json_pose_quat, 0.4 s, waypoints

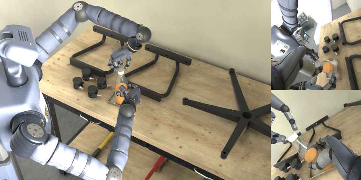R 495 178 995, -32 87 -38, 94 34 0, 62, tips 16 3 125, 21 81 126, 4 80 125, -13 79 122, -28 79 110. L 481 199 1116, 1 -1 -100, 96 -27 1, 29, tips 22 -23 124, 24 -67 126, 5 -67 125, -10 -43 56, -22 -42 51. Camera 247 -1135 2211, 16 72 -67, 97 -23 0
{"right": {"position": [0.495, 0.178, 0.995], "rotation": [0.456, -0.476, -0.680, -0.320], "gripper": 0.062, "thumb": [0.016, 0.003, 0.125], "index": [0.021, 0.081, 0.126], "middle": [0.004, 0.080, 0.125], "ring": [-0.013, 0.079, 0.122], "little": [-0.028, 0.079, 0.110]}, "left": {"position": [0.481, 0.199, 1.116], "rotation": [0.004, 0.796, 0.605, 0.000], "gripper": 0.029, "thumb": [0.022, -0.023, 0.124], "index": [0.024, -0.067, 0.126], "middle": [0.005, -0.067, 0.125], "ring": [-0.010, -0.043, 0.056], "little": [-0.022, -0.042, 0.051]}}

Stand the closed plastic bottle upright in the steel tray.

{"right": {"position": [0.518, 0.112, 1.036], "rotation": [0.401, -0.498, -0.716, -0.281], "gripper": 0.096, "thumb": [0.015, -0.011, 0.123], "index": [0.021, 0.101, 0.125], "middle": [0.004, 0.104, 0.125], "ring": [-0.013, 0.103, 0.122], "little": [-0.028, 0.103, 0.103]}, "left": {"position": [0.445, 0.207, 1.155], "rotation": [0.064, 0.745, 0.663, 0.051], "gripper": 0.075, "thumb": [0.016, -0.001, 0.124], "index": [0.024, -0.091, 0.126], "middle": [0.006, -0.092, 0.125], "ring": [-0.010, -0.040, 0.064], "little": [-0.021, -0.039, 0.057]}}
